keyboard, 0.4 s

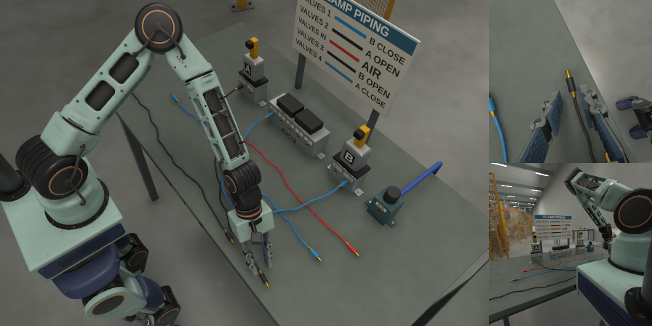R 45 959 369, 17 92 -36, -90 0 -44, 30. Base. Camera 1008, 0 81 59, 100 0 0

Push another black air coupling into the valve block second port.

> d3 f21 s13 q1
